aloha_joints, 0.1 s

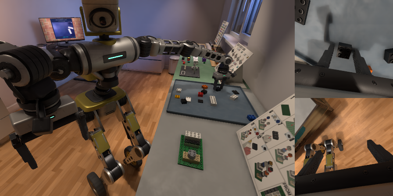R joints -11 116 17 123 115 -80 38, 331 -327 225, 0 0 -100, 0 -100 0, 110. L joints 74 72 -100 30 110 -74 -75, 342 707 26, 0 0 -100, -51 -86 0, 48. Torso joints 330. Base. Camera 658 -357 520, -60 61 -51, 71 70 1
[1.298, 1.253, -1.747, 0.521, 1.913, -1.284, -1.308, 0.43, -0.186, 2.030, 0.298, 2.152, 1.999, -1.399, 0.655, 1.00, 0.330, 0.000, 0.000, 0.000]

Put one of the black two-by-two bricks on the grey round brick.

[1.291, 1.251, -1.745, 0.519, 1.917, -1.279, -1.309, 0.43, -0.185, 2.029, 0.297, 2.152, 1.999, -1.399, 0.655, 1.00, 0.330, 0.000, 0.000, 0.000]
